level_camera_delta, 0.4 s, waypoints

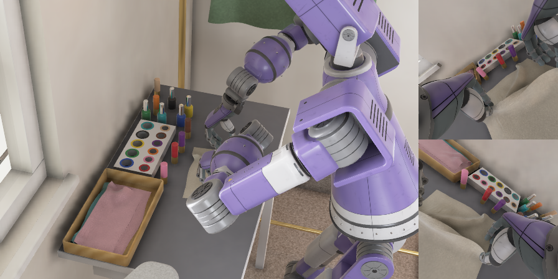R 98 1235 1502, 32 94 -9, -92 33 23, 28, tips 15 25 124, 21 69 125, 4 69 125, -13 69 122. L 65 1226 1325, 1 100 0, 97 -1 -26, 0, tips 12 -41 122, 19 -52 126, 4 -55 124, -13 -47 122. Base. Camera 1281, 3 63 78, 100 -4 0

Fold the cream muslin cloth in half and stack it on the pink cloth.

R508521497500500499501t500500500i500500500m500500500r500499500 L500500499500499502500t504489496i501516494m500501499r500500500 B500500500
